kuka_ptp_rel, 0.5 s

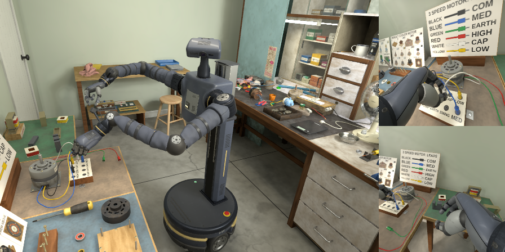R joints 108 71 -101 108 79 -40 63, 599 -264 214, 24 52 -82, 97 -16 18, 8, tips 15 30 124, 15 63 125, 6 43 74, -10 40 66, -22 39 59. L joints 69 13 -60 73 18 -74 87, 747 44 104, 37 -27 -89, -85 -48 -21, 1, tips 14 -35 124, 16 -57 125, 7 -45 63, -10 -43 56, -22 -42 51. Torso joints 583. Base. Camera 844 1101 722, -49 -75 -43, -85 53 4

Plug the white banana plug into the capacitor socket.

L: PTP_REL {A1 -4.21, A2 -0.37, A3 3.26, A4 -1.51, A5 -2.91, A6 4.87, A7 9.22}
L: GRIP(0.0)
